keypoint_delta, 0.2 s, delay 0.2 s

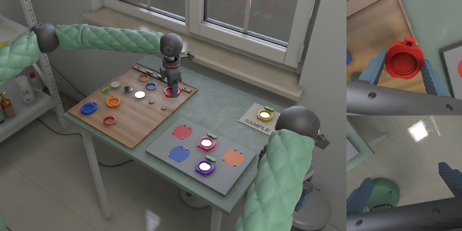R 241 726 528, 0 100 0, 57 0 -82, 110. L -25 907 1156, 0 100 0, 28 0 -96, 59. Camera 995, -2 67 74, 100 2 0

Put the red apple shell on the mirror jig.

R500500501500500500500500500 L519500407524500517480500485
